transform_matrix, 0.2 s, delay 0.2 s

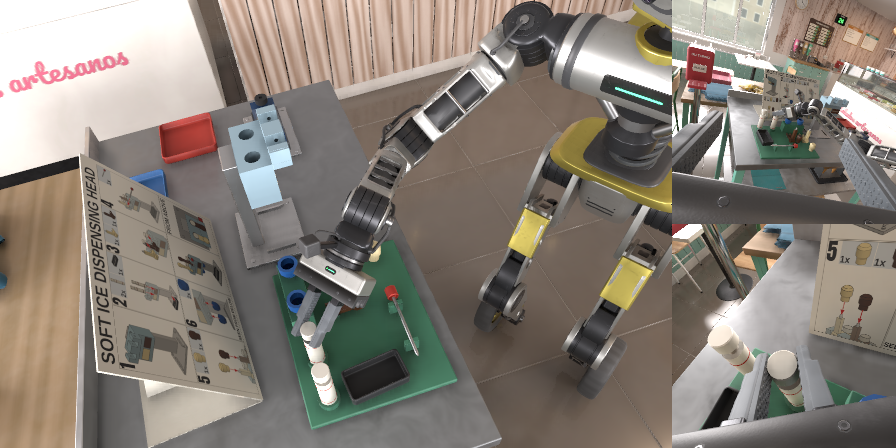R 701 -202 114, 82 7 -57, 8 -100 0, 25. L 348 337 395, 59 -80 -7, -80 -60 8, 110. Camera 895 131 833, -41 -48 -78, -66 75 -11
right matrix: 0.571 0.083 0.817 0.701 0.047 -0.997 0.069 -0.202 0.820 -0.001 -0.573 0.114; gripper: 0.025
left matrix: 0.103 -0.799 0.593 0.348 -0.007 -0.596 -0.803 0.337 0.995 0.079 -0.067 0.395; gripper: 0.110

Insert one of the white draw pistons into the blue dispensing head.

right matrix: 0.572 0.082 0.816 0.701 0.046 -0.997 0.068 -0.202 0.819 -0.001 -0.574 0.133; gripper: 0.014
left matrix: 0.103 -0.798 0.594 0.348 -0.006 -0.598 -0.802 0.338 0.995 0.079 -0.067 0.395
